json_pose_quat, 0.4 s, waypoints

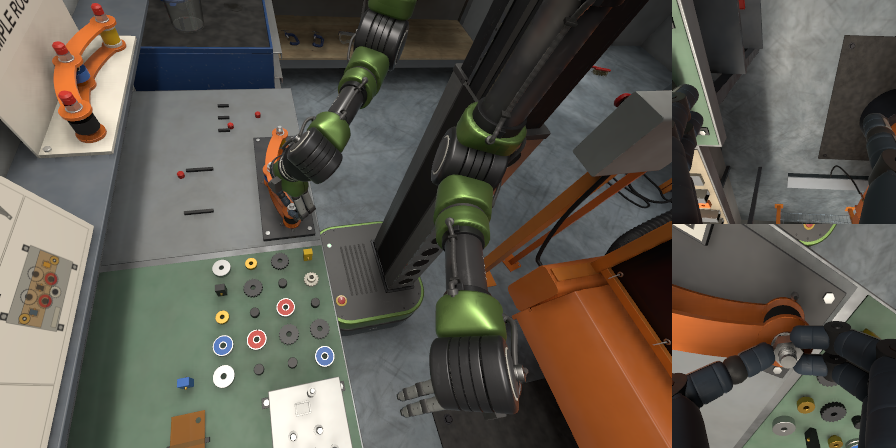R 361 91 64, -3 5 -100, -58 81 6, 10, tips 0 -15 127, 12 13 129, -12 13 129. L 161 540 130, 3 8 -100, -100 7 -2, 126, tips 0 75 145, 12 -74 147, -12 -74 147. Base. Camera 419 519 702, -21 -49 -84, -97 20 12
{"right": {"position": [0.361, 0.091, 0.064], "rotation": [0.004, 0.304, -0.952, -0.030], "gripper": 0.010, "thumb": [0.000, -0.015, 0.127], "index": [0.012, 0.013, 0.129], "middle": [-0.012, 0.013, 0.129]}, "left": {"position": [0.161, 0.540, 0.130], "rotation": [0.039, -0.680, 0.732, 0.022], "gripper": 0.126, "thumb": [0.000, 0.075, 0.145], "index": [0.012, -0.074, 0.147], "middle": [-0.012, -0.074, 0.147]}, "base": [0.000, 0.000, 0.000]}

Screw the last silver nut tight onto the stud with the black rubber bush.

{"right": {"position": [0.360, 0.092, 0.064], "rotation": [0.004, 0.128, -0.991, -0.025], "gripper": 0.013, "thumb": [0.000, -0.017, 0.127], "index": [0.012, 0.015, 0.129], "middle": [-0.012, 0.015, 0.130]}, "left": {"position": [0.161, 0.541, 0.130], "rotation": [0.038, -0.680, 0.732, 0.021]}}
